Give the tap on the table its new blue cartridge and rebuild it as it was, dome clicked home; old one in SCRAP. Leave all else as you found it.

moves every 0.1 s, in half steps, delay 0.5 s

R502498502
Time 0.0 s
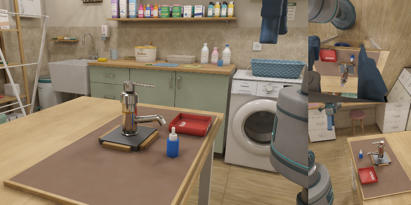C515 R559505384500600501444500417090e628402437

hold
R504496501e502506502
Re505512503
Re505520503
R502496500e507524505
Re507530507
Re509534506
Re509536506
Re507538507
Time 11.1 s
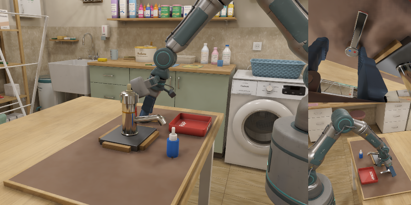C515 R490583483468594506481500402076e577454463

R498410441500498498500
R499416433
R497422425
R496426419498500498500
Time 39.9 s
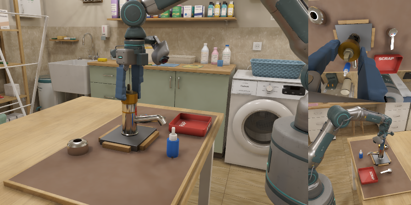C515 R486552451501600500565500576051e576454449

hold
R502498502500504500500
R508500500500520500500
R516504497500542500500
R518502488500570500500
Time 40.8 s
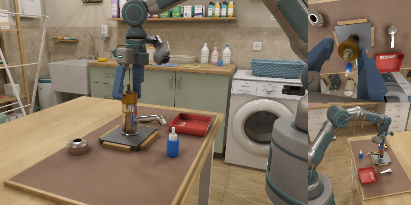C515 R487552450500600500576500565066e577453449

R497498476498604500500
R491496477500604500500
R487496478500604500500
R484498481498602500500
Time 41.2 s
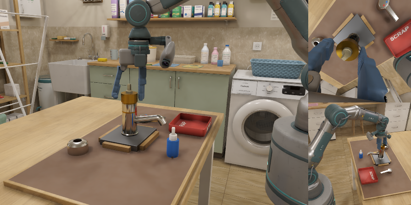C515 R489552446500600501600500509066e578452448

R481496485498602500500
R478496492500604500500
R477498496500604500500
R476498501500602500500
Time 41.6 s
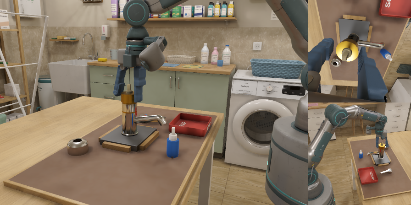C515 R487552440500600501571500430066e576454445

R477496507500602500500
R478496513500604502500
R483498516500604502500
R485496519500602502500
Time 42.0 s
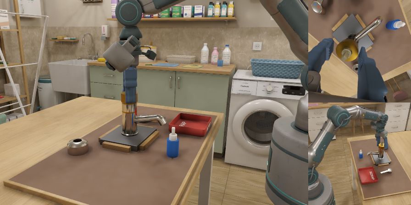C515 R482552438501600500512500401066e573456444

R488496521500602500500
R493498524500604500500
R497498527500604500500
R504496528500604500500
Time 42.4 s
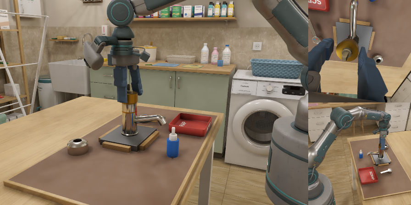C515 R477552440501600500439501420066e569460444

R507496527500602500500
R513496522500592500500
R516496517502580500500
R514496509502560500500
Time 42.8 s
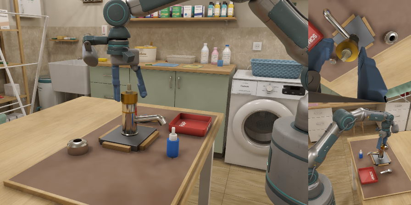C515 R474552444501600500401501485066e567463446

R511498504500540500500
R509498502500520500500
hold
hold
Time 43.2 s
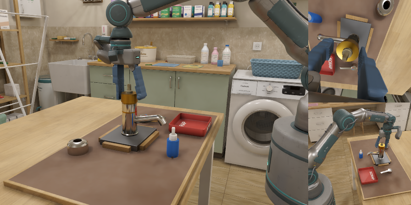C515 R476552450500600500419500559066e568461449

hold
R502496500500498500460
R502496500500500500460
R504498499500500500460
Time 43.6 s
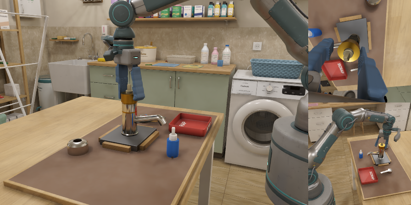C515 R477552451500600500432500573066e569460449

R504498501500500500460
R504498501500500500490
R504498501500500500490
R502498498500488500490
R499496494500468502500
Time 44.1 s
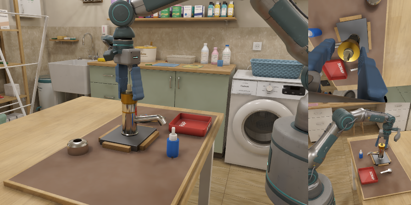C515 R477552450500600500432500573054e569461449

R496496489500444502500
R495496485500420502500
R496496480500402502500
R500496478500396502500
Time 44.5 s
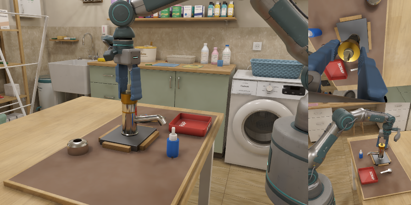C515 R477552450500600500431500573052e569460449

R504496477498396502500
R508496478498396502500
R512496479498396502500
R516496480498398502500
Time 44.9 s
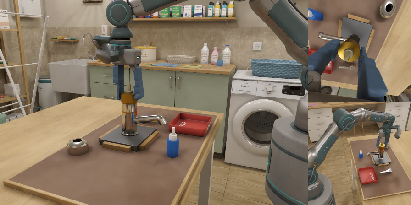C515 R475552448501600500406500533052e568462448

R519496484498398502500
R522496487498396500500
R525496491498396500500
R525496495498398500500
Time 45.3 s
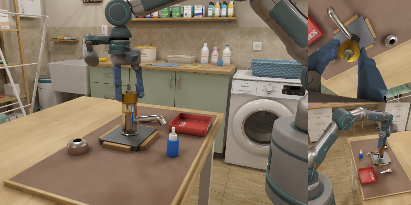C515 R476552443501600500409501458052e568462446

R526496499498398500500
R525496503498398500500
R524496507498396500500
R523496512500396500500
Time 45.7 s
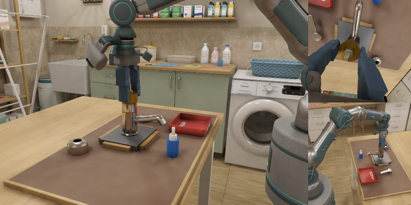C515 R479552440500600501464501407052e570459445

R519496515500396500500
R516496517500398500500
R512496520500398500500
R509496523502396500500
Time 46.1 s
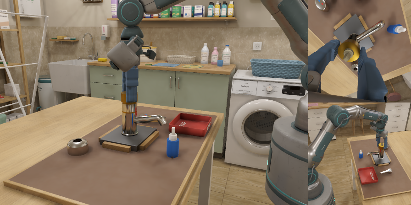C515 R484552440500600500539501408052e574456444

R504496522502396500500
R500496522502396500500
R496494519502400502500
R493494518502410502500
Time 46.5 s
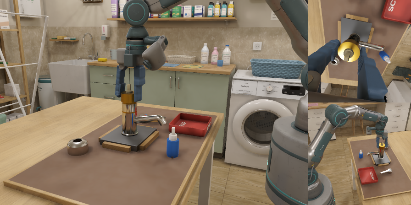C515 R487552443500600500592500460052e577453446

R494492511500428502500
R496492509500450502500
R499492504500472500500
R502494502500488500500
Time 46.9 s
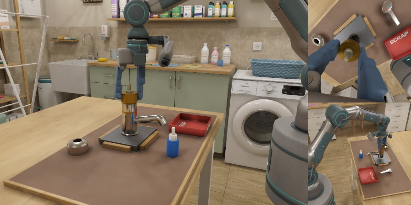C515 R488552448500600499594500535052e577453448

hold
hold
R502482500
R502464500
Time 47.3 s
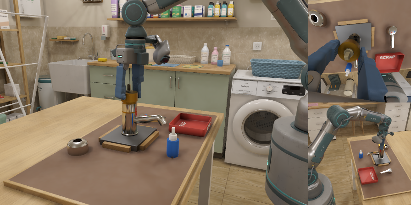C515 R486551450500600500567500574052e576454449

R504440499
R504424499
R503428495500504500500
R502444487500510500500
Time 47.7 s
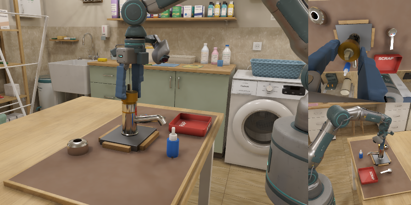C515 R486551451500600500565500576052e576454449

R495468464500522500500
R488490441500536500500
R486516421500556500500
R486532411498574500500
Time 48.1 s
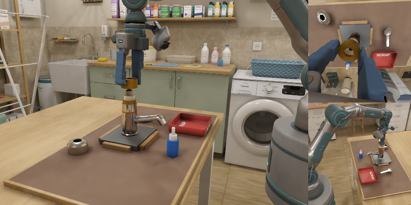C515 R486538450500600500565500576052e579452449

R486542409498586500500
R483546414498592500500
R482550420498596500500
R481554424498596502500
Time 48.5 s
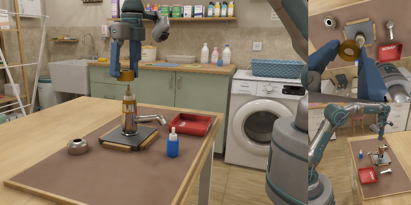C515 R484534441500600501580499560052e578452446

R480556431498596502500
R479560435498594502500
R476570442498594500500
R473578448498592500500
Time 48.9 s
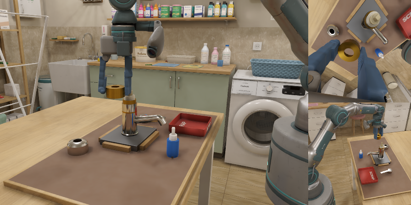C515 R480544422501600501600499500052e572458438

R475584458500580502500
R482584471500566502500
R491574484498542502500
R497560495498522502500
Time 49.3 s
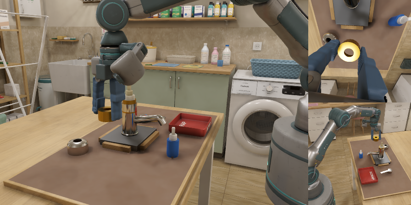C515 R475558407501600500576500435052e565467430

R502538500500508502500
R502520502
R502506502
hold
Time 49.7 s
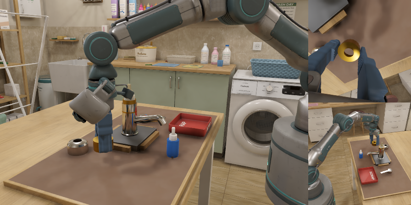C515 R469578398501600500528500404052e556482424

hold
R504498501500500500514
hold
hold
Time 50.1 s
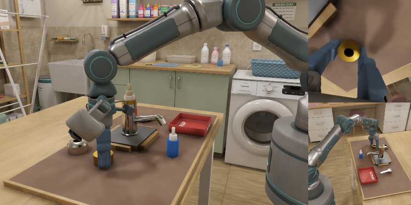C515 R469585398500600500525500403052e555484423

hold
R504488499
R505470493
R505442493500502500500
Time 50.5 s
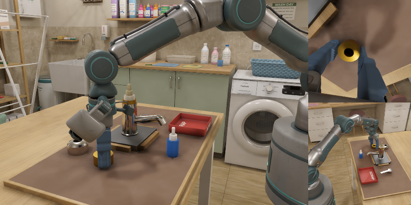C515 R469585398500600500525500403066e555484423

R504414499498502502500
R506398511499504504500
R510392520498508509500
R514396530498510511500
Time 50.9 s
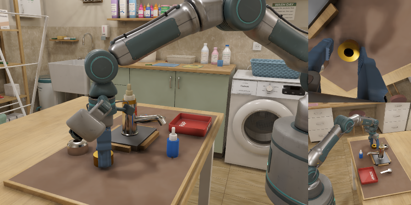C515 R469584398500600500525500403066e555484423

R518400541498512513500
R522408551497514515500
R527414562497514517500
R531422571499514515500
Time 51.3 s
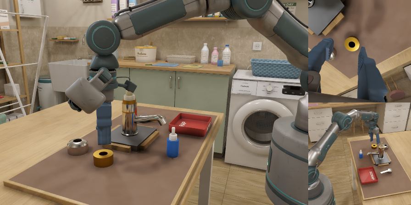C515 R470563399496600499522500402066e562473426

R534430577501514514500
R537444582501514514500
R538456590500512512500
R536474587500510510500
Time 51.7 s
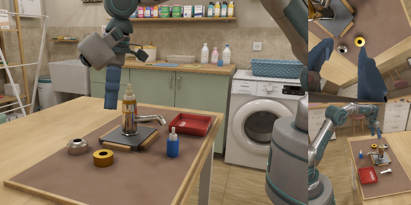C515 R473546408487599498513500401066e571461431

R527494574502506508500
R514520552501504504500
R500542529
R488558511
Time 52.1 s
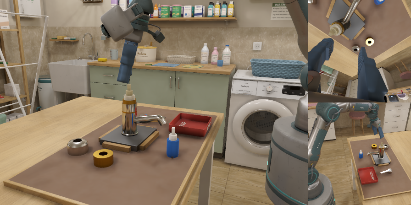C515 R480532425476597499503500400066e586447439

R482562504
R487554505
R491538508
R496524509500500502500
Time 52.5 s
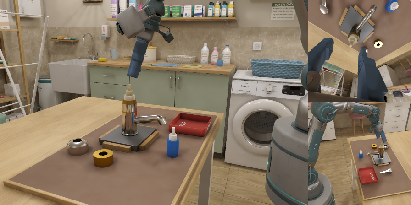C515 R484535439471596500499499400066e593442445

R499516506
R503508504
hold
hold
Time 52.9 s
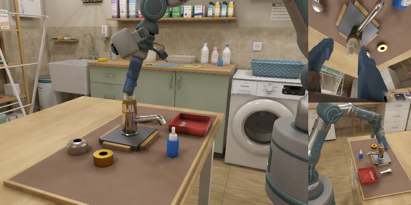C515 R480546440472596500499500400066e587446445

R502498500
hold
hold
hold
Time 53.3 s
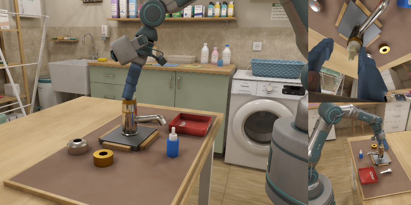C515 R480550441471596500499500400066e585447446

R504496501500500500460
R504496501500500500460
R502496502500500500460
R502498500500500500460
R502498500500500500467
hold
R504488499
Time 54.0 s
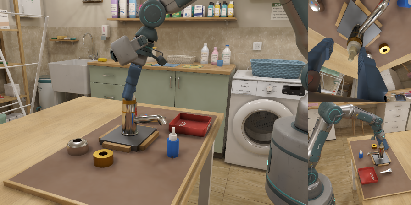C515 R480550441471596500499500400066e585447446

R504474499
R504454501
R504440501
R509430504
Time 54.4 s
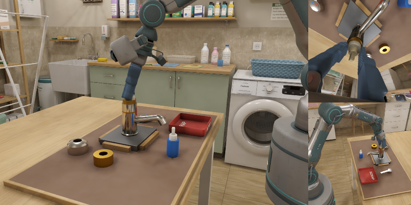C515 R480550441471596500499500400032e585447445

R518428509500502500500
R540440518500504500500
R565462532500506500500
R586488542500508500500
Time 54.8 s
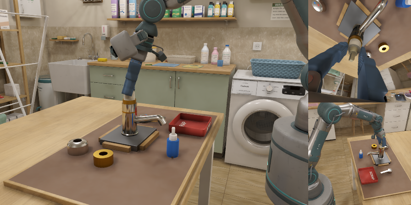C515 R480545441471596500499500400032e587446446

R597512546500508500500
R597530548500510500500
R595542546502512500500
R591552545502512498500
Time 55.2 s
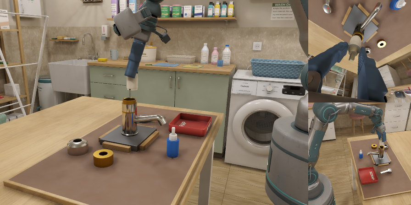C515 R484532443471596501498500400032e594442446

R588558544502510498500
R584564542500510498500
R579570537500510500500
R568578533502508500500
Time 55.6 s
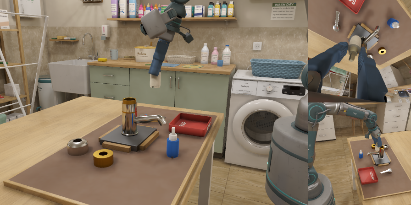C515 R503533453470595502491499400032e610435449

R556586527502506500500
R538586519502506498500
R518576509
R506558501
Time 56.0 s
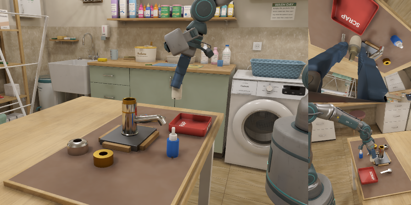C515 R521546462471596504484499401032e620432451

R504536499
R502516500
hold
hold
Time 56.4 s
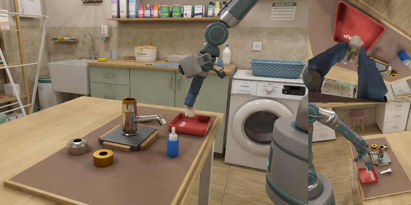C515 R533564468471596506479500402032e616433453

R502502500500500500522
hold
hold
hold
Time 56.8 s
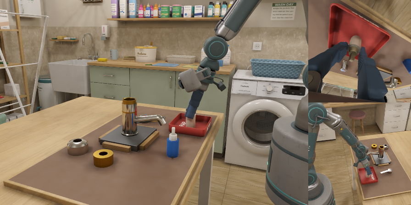C515 R533573468472596507478500402032e609436454

hold
hold
R504492499
R501478496
R500460492
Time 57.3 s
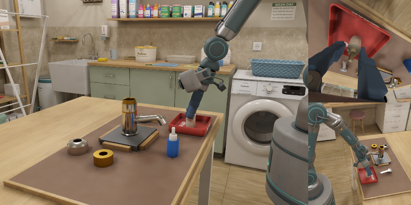C515 R533574468472596507478500402051e608436454

R500434492
R501414494500498500500
R498412480498494500500
R496422458498490500500
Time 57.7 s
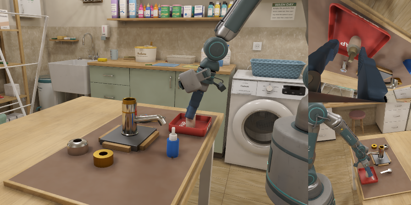C515 R533574468472596507478500402054e609436454

R489440433500484500500
R484454411500478500500
R482470400500474500500
R481482396498472500500
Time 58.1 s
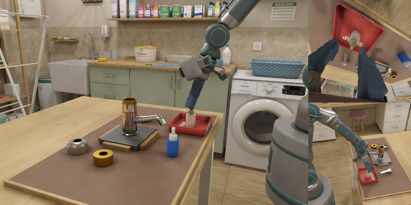C515 R533561466472596507479501402054e619433452

R481494396498470500500
R479506396498468500500
R477518396498470500500
R474528401498474500500
